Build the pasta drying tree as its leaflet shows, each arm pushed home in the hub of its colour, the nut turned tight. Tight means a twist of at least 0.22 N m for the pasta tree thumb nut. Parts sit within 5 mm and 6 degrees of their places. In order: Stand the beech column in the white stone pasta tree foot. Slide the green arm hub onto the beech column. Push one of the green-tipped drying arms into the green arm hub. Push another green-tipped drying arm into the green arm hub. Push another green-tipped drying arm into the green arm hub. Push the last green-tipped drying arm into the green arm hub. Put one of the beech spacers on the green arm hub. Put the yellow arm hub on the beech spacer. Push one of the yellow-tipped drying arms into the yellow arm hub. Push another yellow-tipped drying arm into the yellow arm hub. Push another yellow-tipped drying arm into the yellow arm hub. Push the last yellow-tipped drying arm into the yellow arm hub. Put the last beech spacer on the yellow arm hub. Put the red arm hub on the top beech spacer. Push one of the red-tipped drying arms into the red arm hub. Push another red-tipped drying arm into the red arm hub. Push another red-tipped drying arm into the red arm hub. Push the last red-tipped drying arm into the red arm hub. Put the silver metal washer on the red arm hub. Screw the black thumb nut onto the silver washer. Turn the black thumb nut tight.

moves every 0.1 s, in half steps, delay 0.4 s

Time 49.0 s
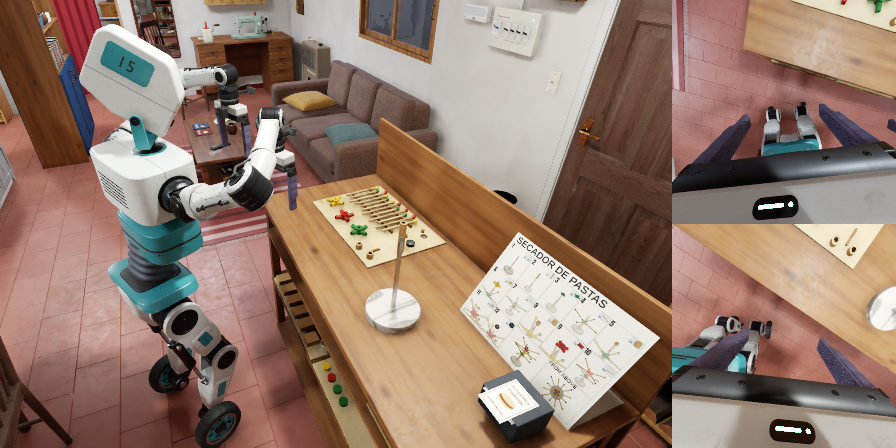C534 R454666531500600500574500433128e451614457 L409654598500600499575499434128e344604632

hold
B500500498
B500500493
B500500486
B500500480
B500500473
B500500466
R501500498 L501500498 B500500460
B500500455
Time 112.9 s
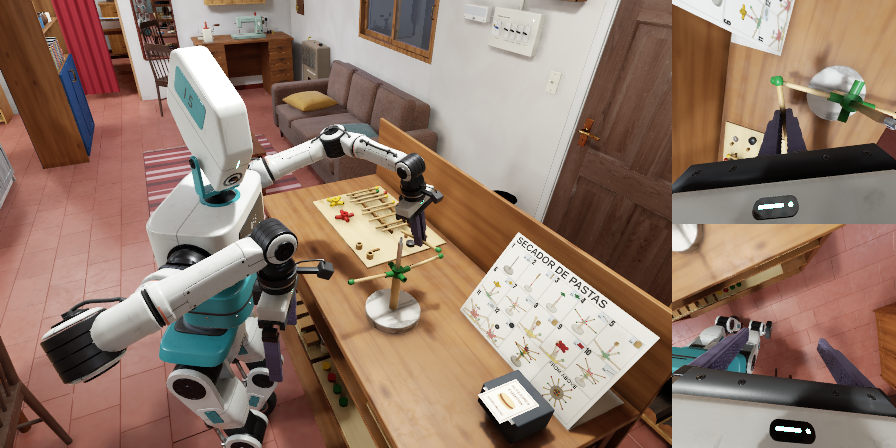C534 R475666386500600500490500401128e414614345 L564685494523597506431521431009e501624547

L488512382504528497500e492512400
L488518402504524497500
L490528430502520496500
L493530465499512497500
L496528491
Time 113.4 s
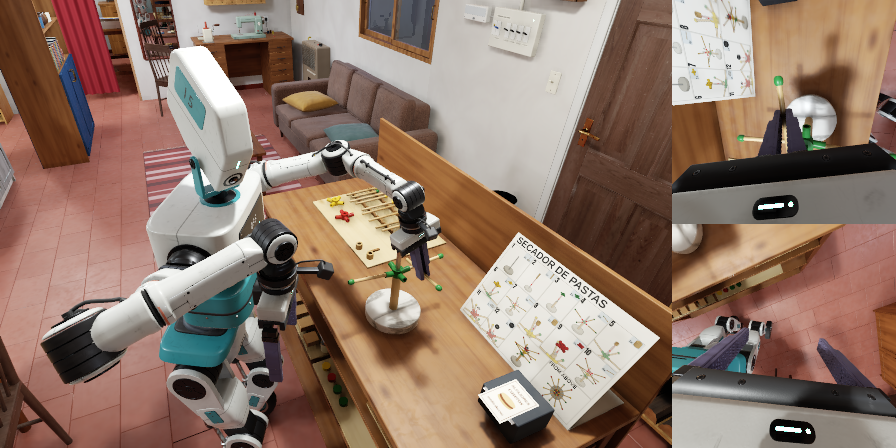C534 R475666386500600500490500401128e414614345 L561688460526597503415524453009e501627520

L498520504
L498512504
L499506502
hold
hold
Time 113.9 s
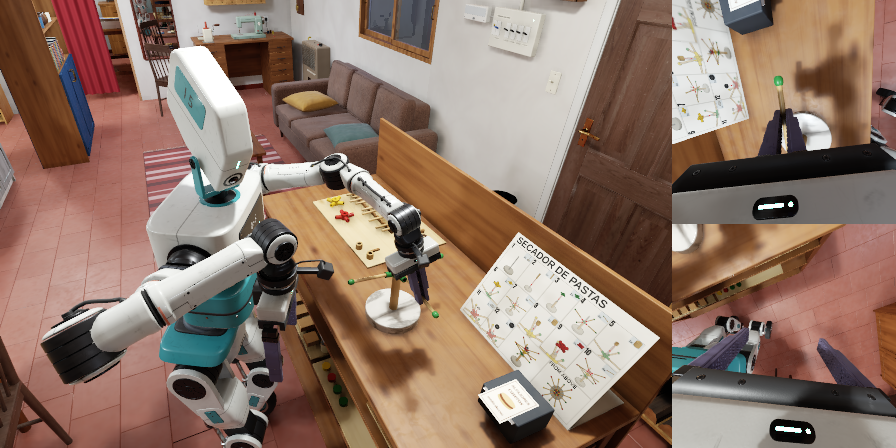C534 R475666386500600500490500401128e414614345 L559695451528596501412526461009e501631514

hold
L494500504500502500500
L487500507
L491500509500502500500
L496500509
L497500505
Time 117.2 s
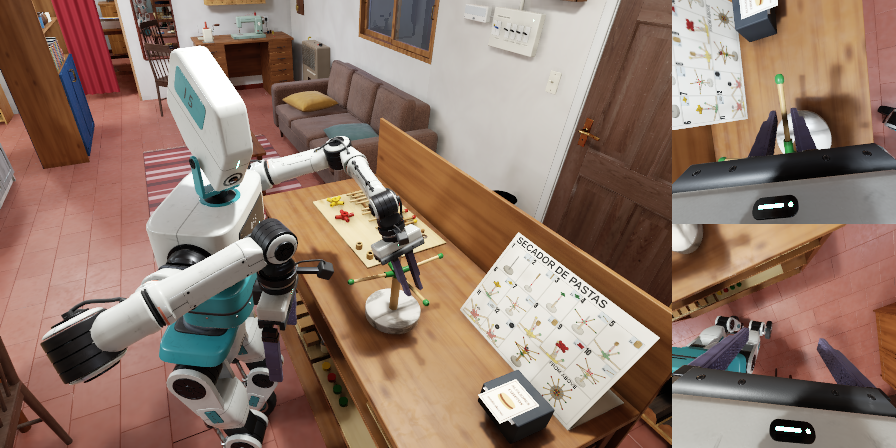C534 R475666386500600500490500401128e414614345 L554692459535592483413526458026e503628540

L550478583500480504500e493490532
L532492592500480504500
L512502587498476504500
L500510585498474504500
L493514590500474504500
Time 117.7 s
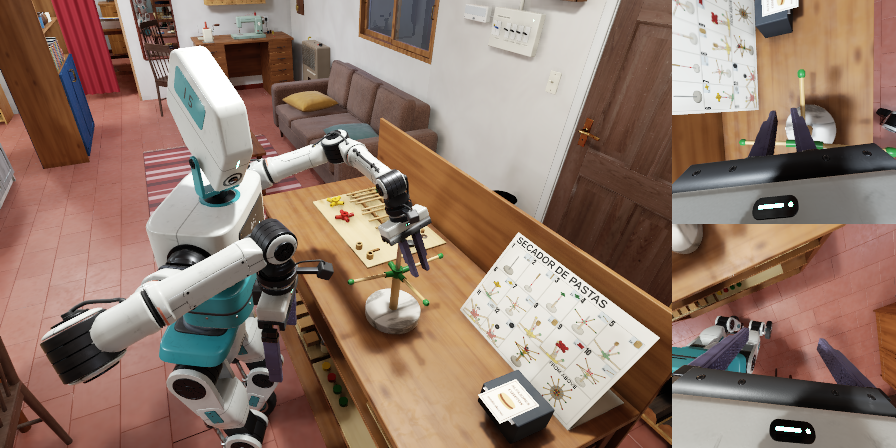C534 R475666386500600500490500401128e414614345 L563680472535593487419524447026e501624545

L486518600500474504500e477504569
L479522608498474504500e468504578
L477524614497474505497e461510581
L476526615499474506500e459516578
L476526615499474506500e457518572
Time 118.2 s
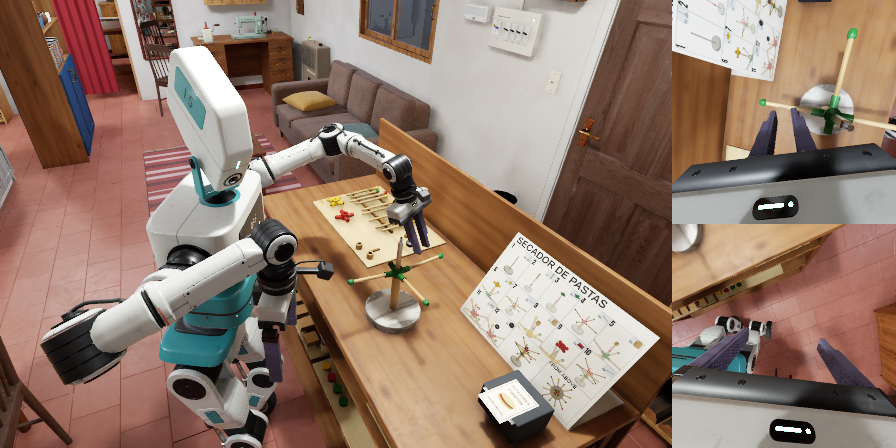C534 R475666386500600500490500401128e414614345 L563683495534594493431520430026e496625563

L476526615499474506500e453520568
L475526617499474506500e451522563
L475526617499474506500e448524559
L476524615498474504500e446526554
L476524615498474504500e444528550
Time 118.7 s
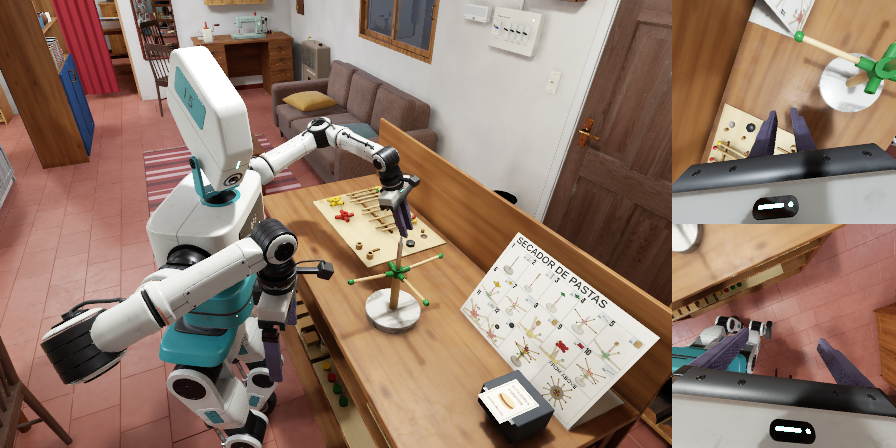C534 R475666386500600500490500401128e414614345 L556689527531595499450516415023e484630585

L476524615498474504500e444528544
L476526615496474503500e445524537
L476526615496474503497e445526533
L477524614496474503500
L477526614496474503500
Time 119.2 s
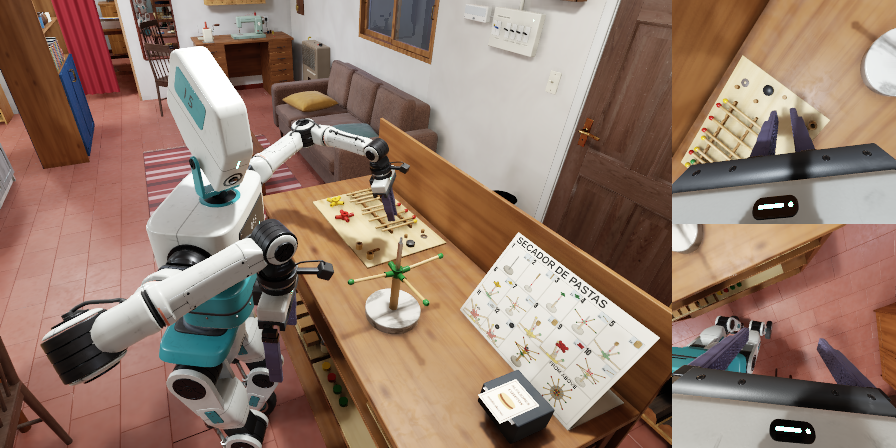C534 R475666386500600500490500401128e414614345 L548697563526596505475512404023e468637600

L477524616496474503500
L476524615496472503500
L476524615497472501500
L477526614497474501500
L477526614496474503500
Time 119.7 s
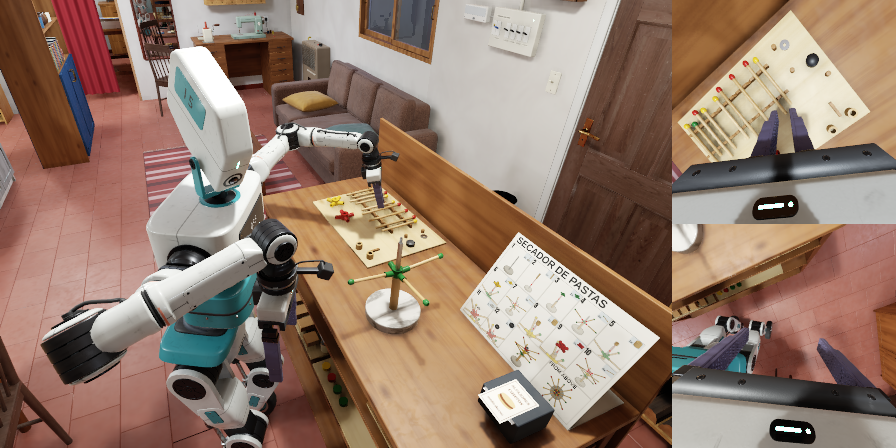C534 R475666386500600500490500401128e414614345 L542704592523597506497507400020e453645607

L476526615496474503500
L477524614497474501500
L478524610497474501500
L479528604498474504500e530492488
L485532580499480502500e532492489
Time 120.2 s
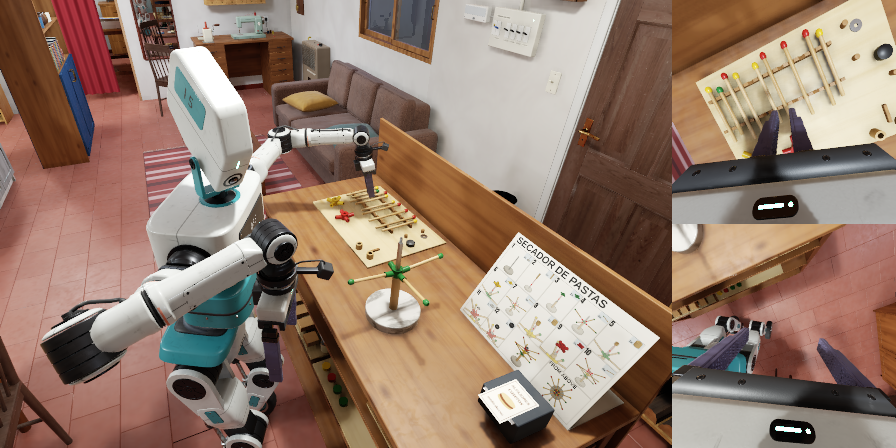C534 R475666386500600500490500401128e414614345 L534712627518598507525502403020e448648609

L493532546500490500500
L499530520
L500520509
L500512504
hold
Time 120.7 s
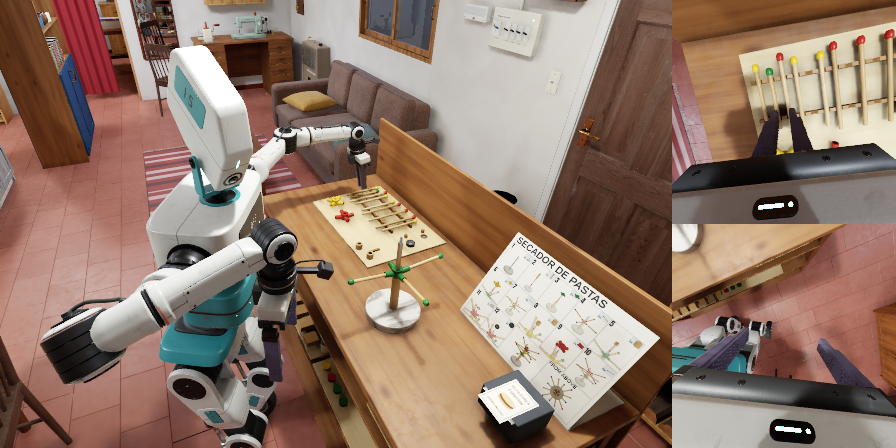C534 R475666386500600500490500401128e414614345 L529720651515599507544499410020e455647607

L502502501
hold
hold
hold
L500518500500498500500
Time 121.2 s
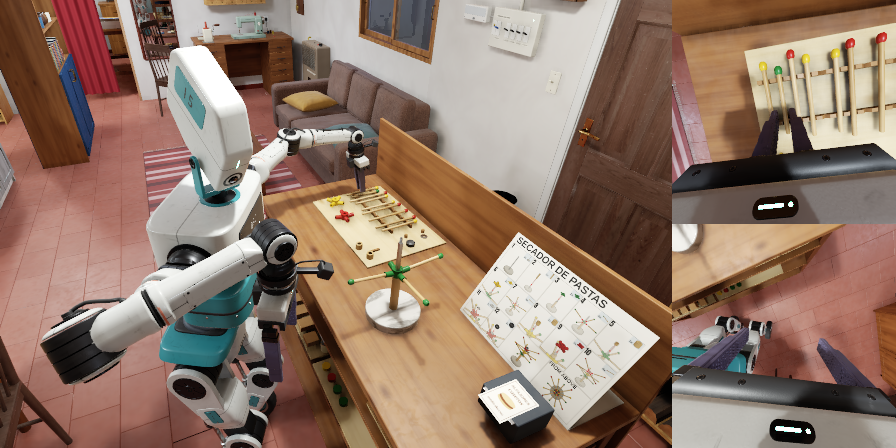C534 R475666386500600500490500401128e414614345 L529723652515598508544500410020e456648606

L503536499
L503544499
L500538500
L500522500
hold
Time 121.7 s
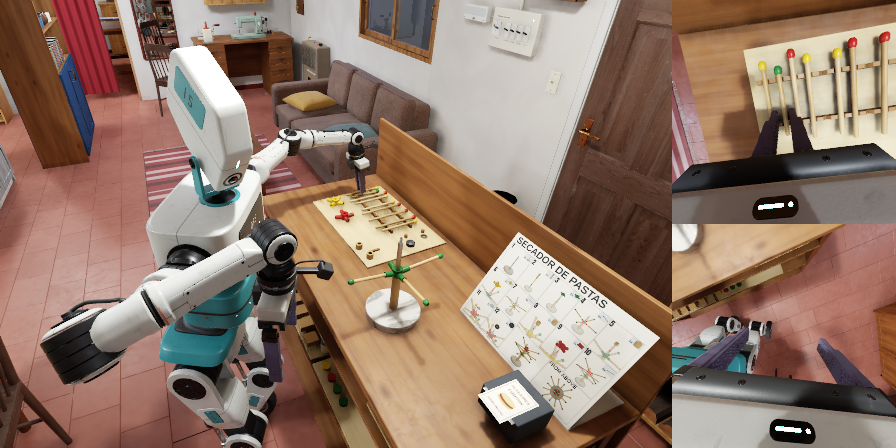C534 R475666386500600500490500401128e414614345 L529727652515599508545500410020e457649606

hold
L500500500500500500480
hold
hold
hold
hold
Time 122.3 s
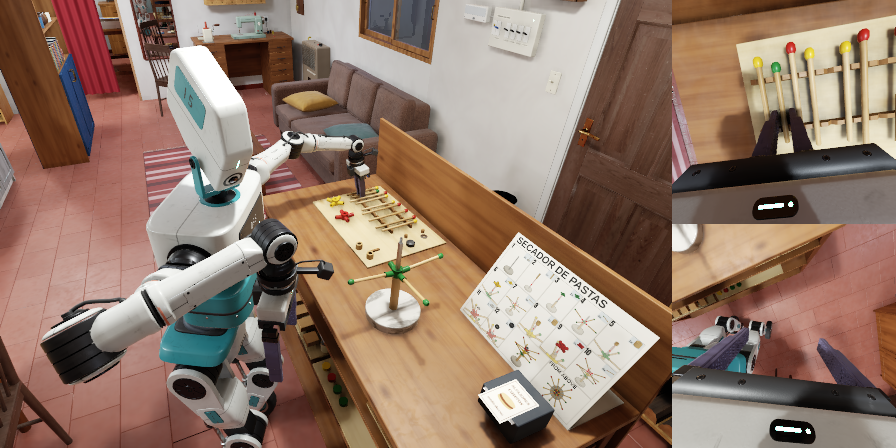C534 R475666386500600500490500401128e414614345 L529732652515598508545500410020e458651606

hold
L500472496
L501448489500504500500
L501452467496526500500
L499470444492550503500
L500480428489562504500
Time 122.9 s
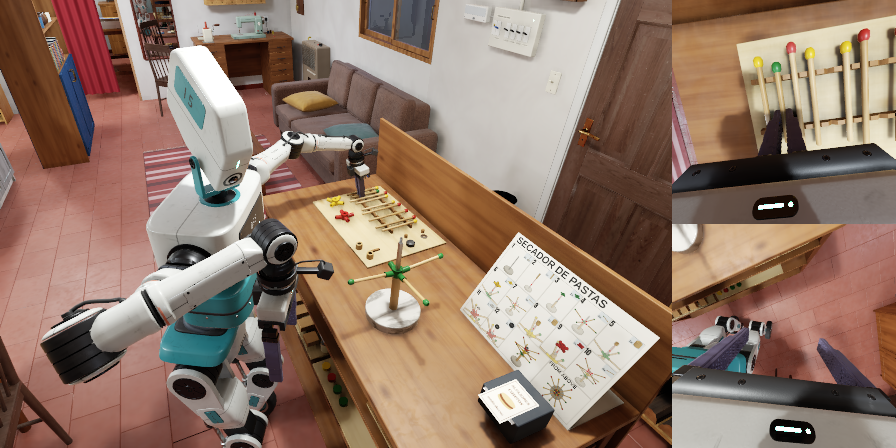C534 R475666386500600500490500401128e414614345 L529732652515599508545500410009e457650606

L500480420487568503500
L500480415487570504500
L497482416488568505500
L497484416489568504500e514490494
L497482418489570504500e520486492
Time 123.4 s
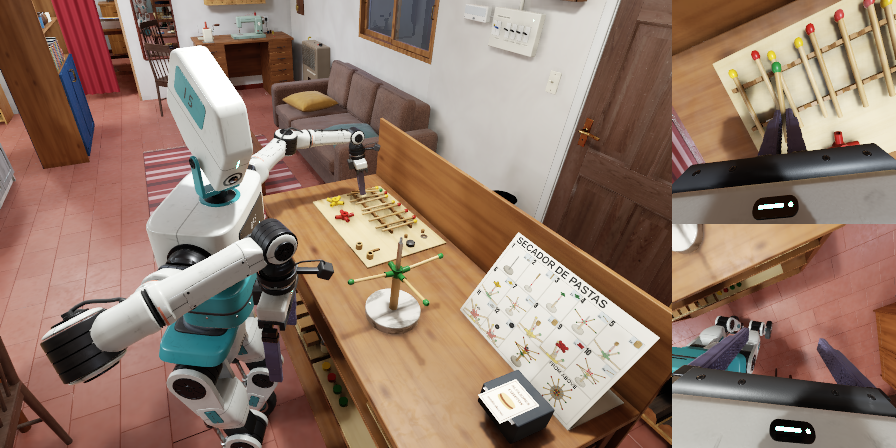C534 R475666386500600500490500401128e414614345 L529722639515599496507495400009e452649608

L496480419488568505500
L495482421491568509500
L494482423495570511500
L494482423496568512500
L493482425496568512500
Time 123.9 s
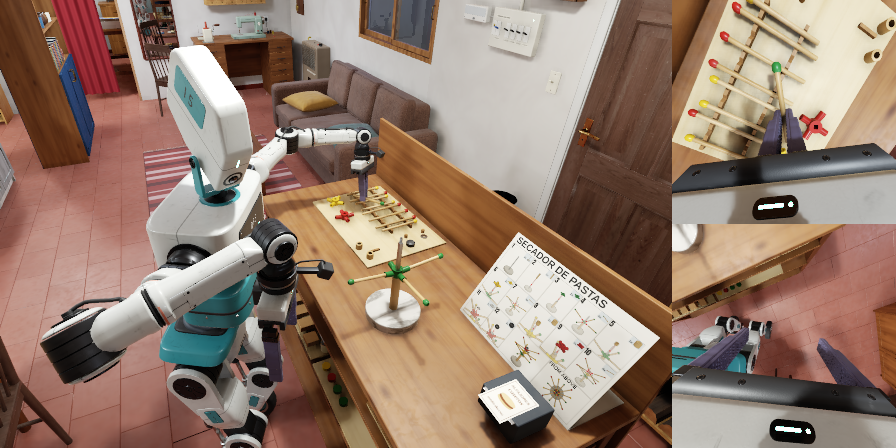C534 R475666386500600500490500401128e414614345 L529716615503598479444484419009e457646606

L494480428498568513500e543484472
L496480428498568513500e547480468
L497480427498568513500e547482465
L496482428499568511500e544486466
L497480429499568511500e543488463
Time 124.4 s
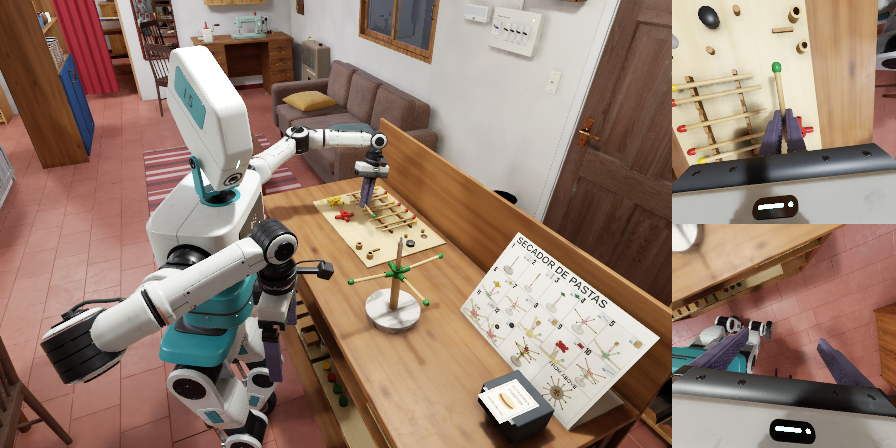C534 R475666386500600500490500401128e414614345 L527711592476596483406473478009e469643600

L498480432502568510500e542486461
L500482433507568508500e539478457
L503482432510568507500e538470452
L505480433510568507500e536462446
L506480434508568506500e534466445
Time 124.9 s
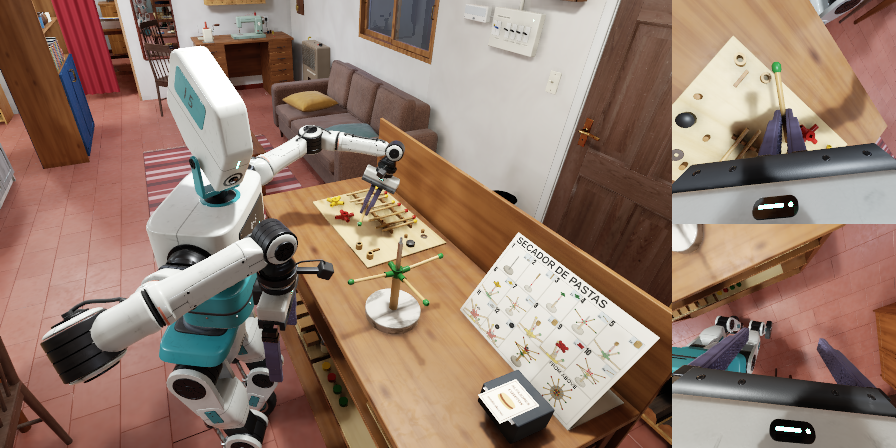C534 R475666386500600500490500401128e414614345 L527706574462592502414463535009e481639590

L507480432508568506500e530462441
L507480432508568506500e526462439
L508480430508568506500e523468440
L511480429510568503500e515460438
L512480428510568498500e510458440
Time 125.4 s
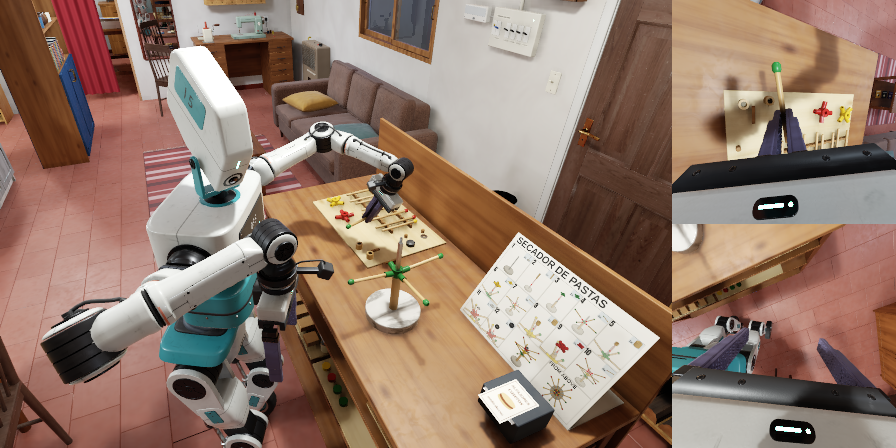C534 R475666386500600500490500401128e414614345 L528700553470588538461453579009e491629575

L513480426509566496500e505468449
L514480424507568495500e505476455
L514480422507568495500e502476461
L515480420508568493500e499476462
L514482420510568494500e497478465
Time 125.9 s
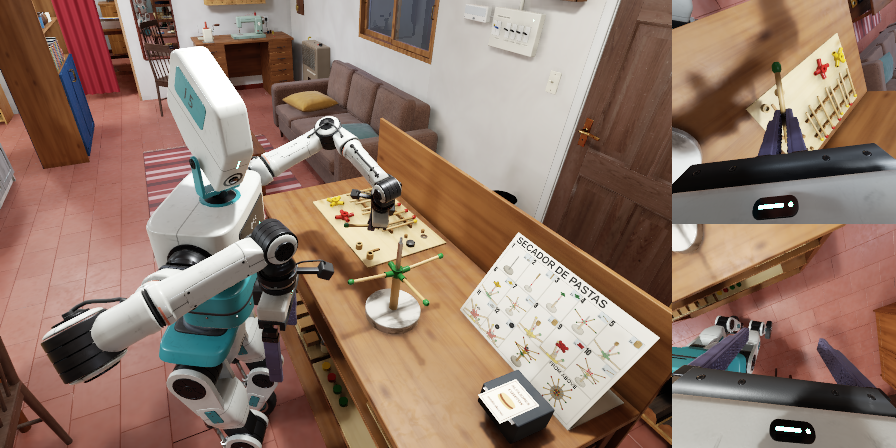C534 R475666386500600500490500401128e414614345 L531694535498583556512445582009e495619558

L514484420509566496500e496482471
L514496428506558496500
L512510441504546496500
L506520461502526496500
L504524479
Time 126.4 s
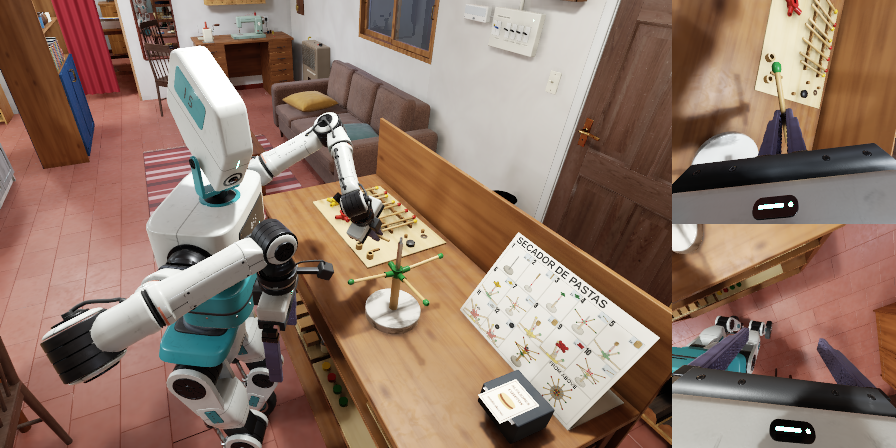C534 R475666386500600500490500401128e414614345 L535689513540577551556436553009e495613548

L503520490
L503512495500500500500
hold
L500502500
hold
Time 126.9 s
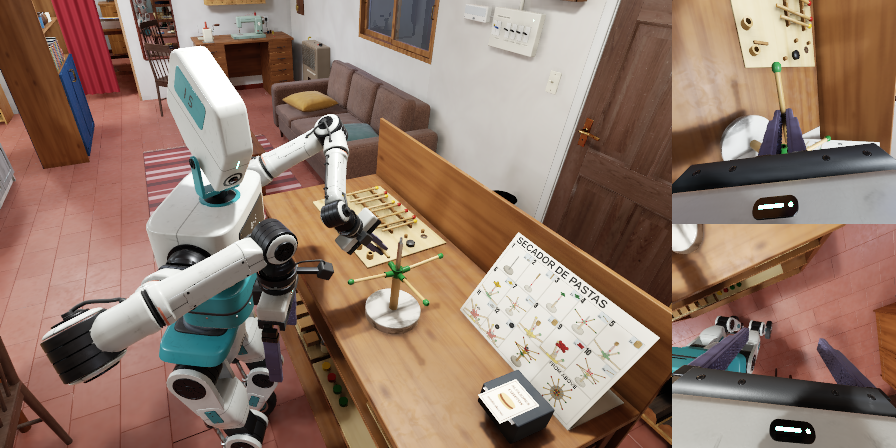C534 R475666386500600500490500401128e414614345 L537693501555574540566433533009e497614543

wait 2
L499500497
L497500496
L499500493
L502502492501500503500
L501502494
L503502495500500500500
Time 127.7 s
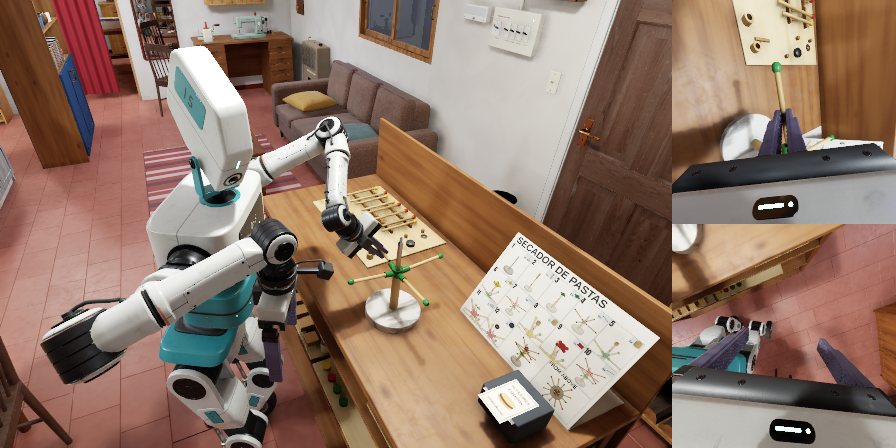C534 R475666386500600500490500401128e414614345 L537694500555574540566433533009e497615542

L502504496
L501506498
L500506500
L500504500504500502500
L501498498513500506500
